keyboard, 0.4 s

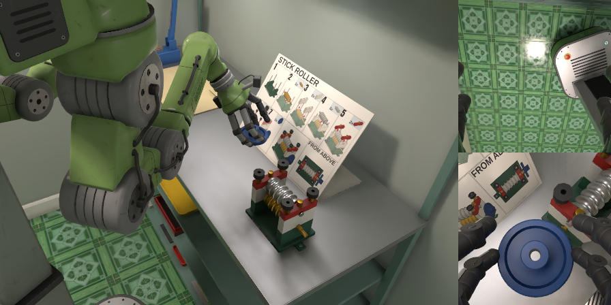R 85 590 815, 58 80 -14, -25 1 -97, 70, tips 18 -43 146, 18 43 146, -18 44 146, -18 -44 146. L -339 603 1009, 0 100 0, 54 0 -84, 126, tips 18 74 147, 18 -74 147, -18 -74 147, -18 74 147. Base. Camera 809, 1 63 77, 100 -2 0

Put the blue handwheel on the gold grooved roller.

R> d46 r2 s86 i3 e5 j8 L> d1 s1
